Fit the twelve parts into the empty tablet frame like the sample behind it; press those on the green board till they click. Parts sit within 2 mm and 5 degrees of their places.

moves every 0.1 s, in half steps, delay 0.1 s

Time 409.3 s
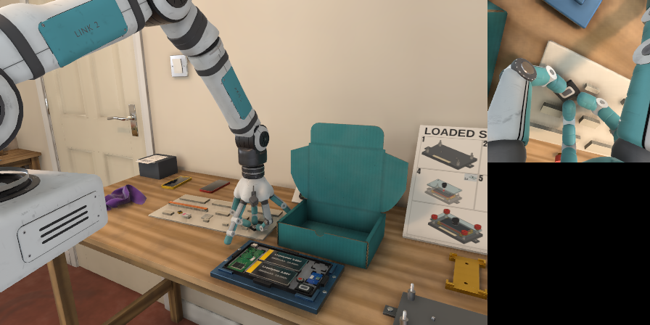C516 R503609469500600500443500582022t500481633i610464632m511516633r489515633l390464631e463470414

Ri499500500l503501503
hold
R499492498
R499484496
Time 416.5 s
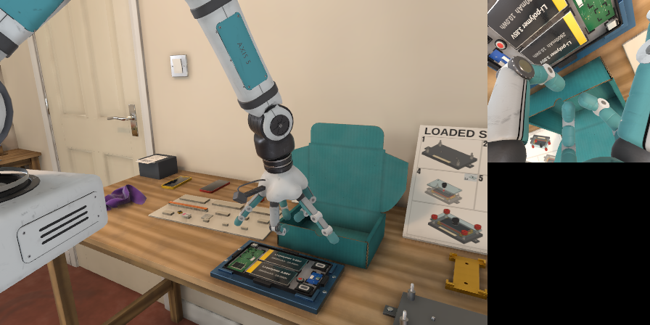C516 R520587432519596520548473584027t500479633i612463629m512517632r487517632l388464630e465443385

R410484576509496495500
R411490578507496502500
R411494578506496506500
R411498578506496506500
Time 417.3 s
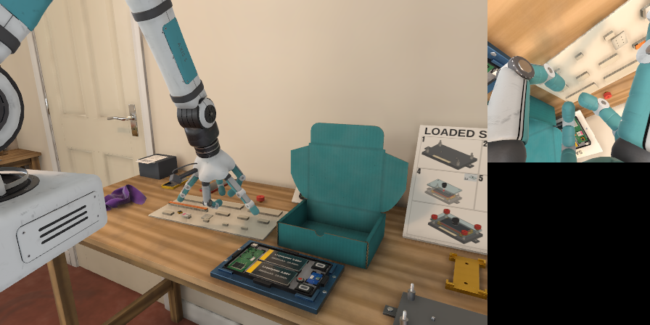C516 R480586466516595528545467583027t500479633i612463629m512517632r487517632l388464630e444440399

R415526579475496519500
R420532575467498520500
R433540562469498515500
R446542546478500510500
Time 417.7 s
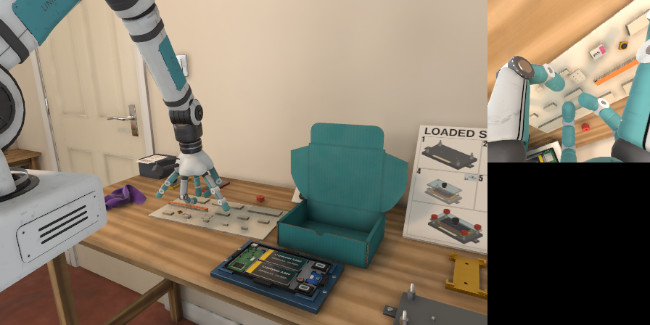C516 R462593483503600508546491588027t500479633i613463629m512517632r487517632l388464630e439451413

R464534530489500504500
R479526518496500501500
R492514507
hold
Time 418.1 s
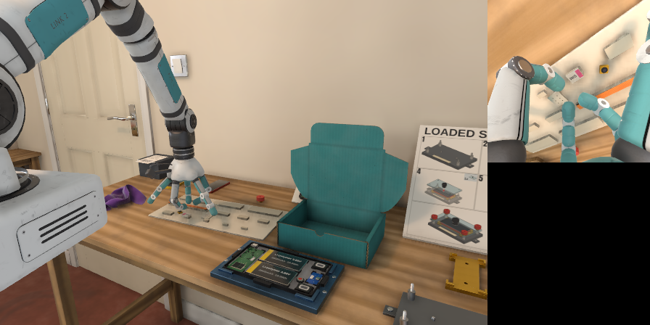C516 R454600489501600500546500589027t500479633i613463629m512517632r487517632l388464630e436462423

hold
hold
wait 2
R503498497
hold
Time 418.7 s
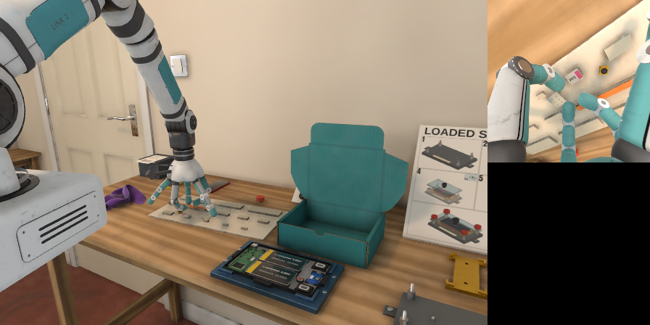C516 R455600489500600500546500589027t500479633i613463629m512517632r487517632l388464630e436462423

R503498497
hold
hold
hold
R492512503
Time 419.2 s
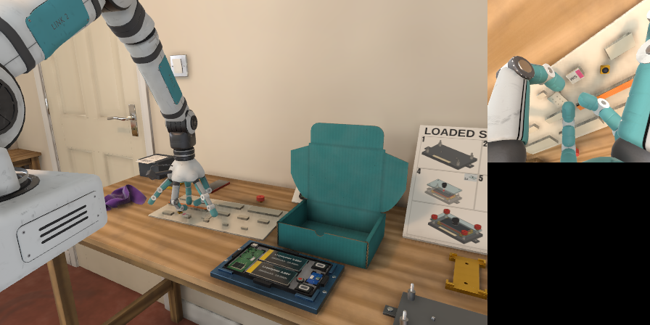C516 R455600489500600500546500589027t500479633i613463629m512517632r487517632l388464630e436462423

R486526507
R487528507
R492520501
R497512499
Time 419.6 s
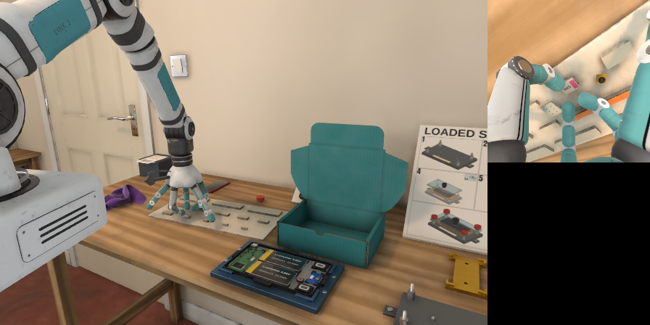C516 R453605491500600500546500589027t500479633i613463629m512517632r487517632l388464630e435466425

R501508497
hold
R501500497
Rt500502500m499499500r501499500
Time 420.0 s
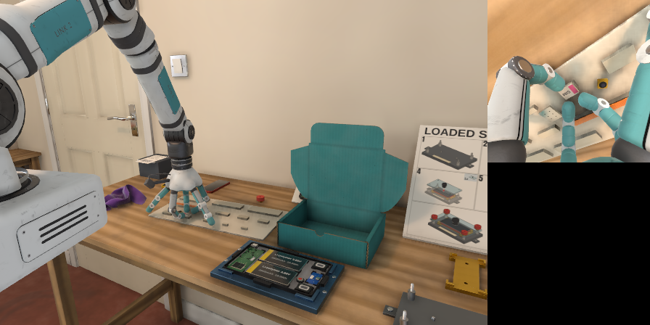C516 R452607491500600500546500589027t500479633i613463629m512517632r487517632l388464630e435467426

Rt500505500m497496500r503497500
Rt500505500r503497500
Rt500505500m497496500r503496500
Rt500504500m497497500r503496500
Rt500501499i499500501m499499499r500500499l501500501
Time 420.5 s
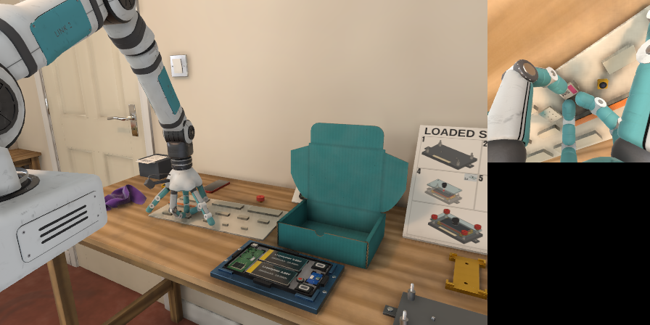C516 R452607491500600500546500589018t500484633i613463629m510513633r490514632l388464630e435467426

Ri497501503l503501502
Ri496501504r499500499l503501503
Ri496501504l503501503
Ri498501502r500499500l503501502
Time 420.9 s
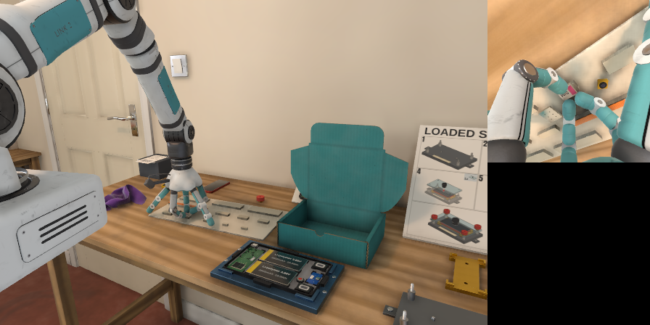C516 R452607491500600500546500589017t500484633i611464631m509513633r490514632l390464632e435467426

Ri500501500l501500500
R502496499i501500499l500500499
R502490499l501500501
R501482497
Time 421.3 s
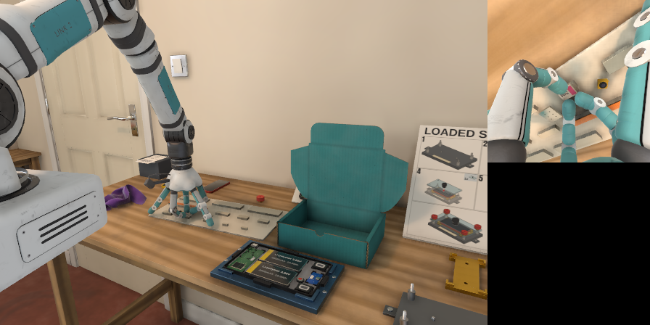C516 R452607491500600500546500589017t500484632i607465634m509513633r490514632l392465633e435467426

R504470492
R508458487504500501500
R518442472514500497500
R531432455527500493500
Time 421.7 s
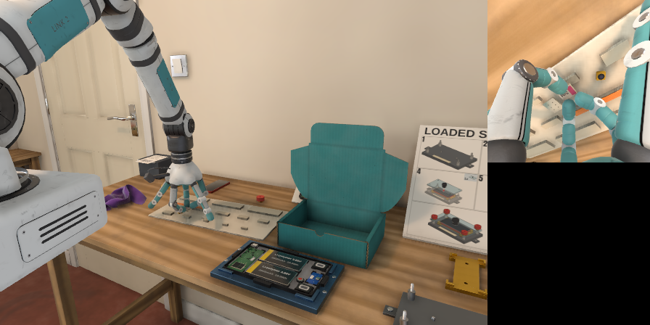C516 R453601490500600501546498589017t500484632i607465634m509513632r490514632l393465635e435462423

R546434433538502487500
R557446416539502484500
R564460410524502485500
R567474408509504490500
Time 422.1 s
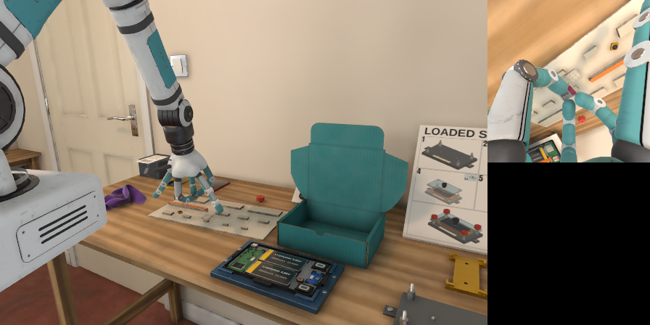C516 R463588477509596526545472585017t500484632i607465634m509513632r490514632l394465635e437443406

R570488410500504494500
R571496407495504493500
R570506405492504494500
R569516408487504498500
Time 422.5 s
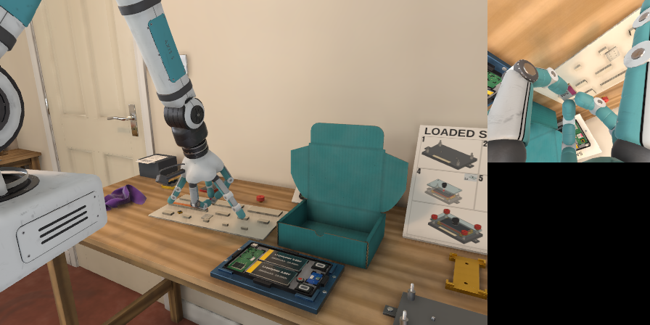C516 R478584457516594529546467583017t500484632i607465634m509513632r490514632l394465635e442437395

R571530411474504509500
R568540417462504520500i502499498m500499500r501499499
R558546431467502522500
R543548447476502517500
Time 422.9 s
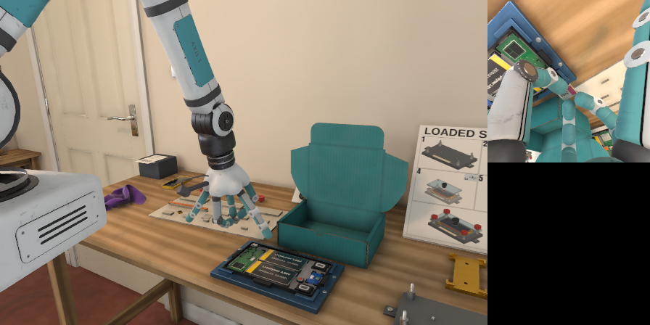C516 R492591438510599511549485586017t500484632i607465634m509513633r490514632l394465635e453440393

R526542465484502510500
R514530478
R505516490498500501500
hold
